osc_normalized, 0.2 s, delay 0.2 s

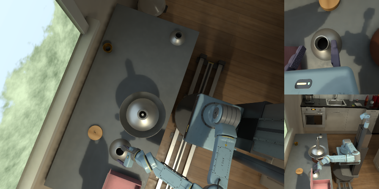R 524 355 855, 75 -1 -66, -1 -100 0, 72. Base. Camera 492 143 1950, 3 -10 -99, -94 -33 0

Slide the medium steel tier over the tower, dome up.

[0.000, 0.000, 0.000, 0.000, 0.000, 0.000, -1.00, 0.000, 0.000, 0.000]
